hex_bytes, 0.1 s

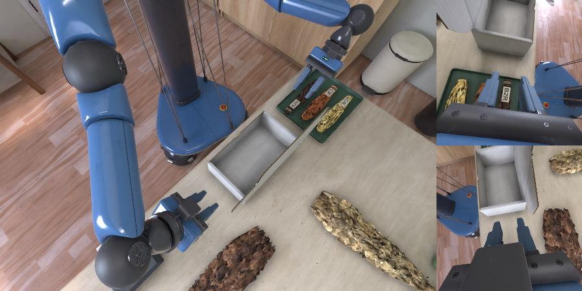R -38 528 76, 47 75 46, 70 0 -71, 30. L 262 600 441, -48 75 -47, -70 0 71, 38. Base. Camera 1440, -2 92 39, 100 2 0

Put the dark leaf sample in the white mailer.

800800800800800800AF973080A7C580080080078F800800800
